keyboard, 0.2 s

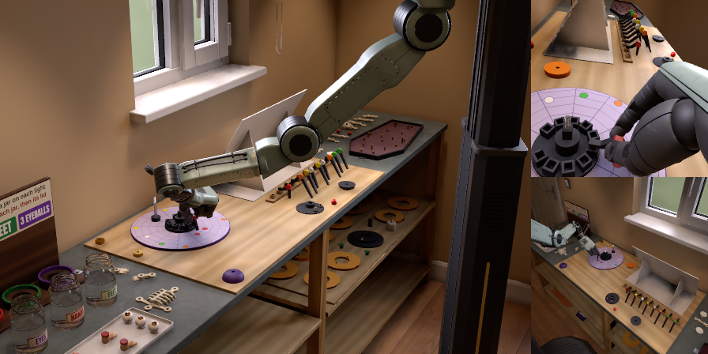R -200 905 1955, -19 90 40, 77 -11 62, 0, tips 19 46 148, 22 68 150, 8 54 76, -13 52 67. Base. Camera 979, 0 37 93, 100 -1 0

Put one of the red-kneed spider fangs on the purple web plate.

> d4 f5 j5
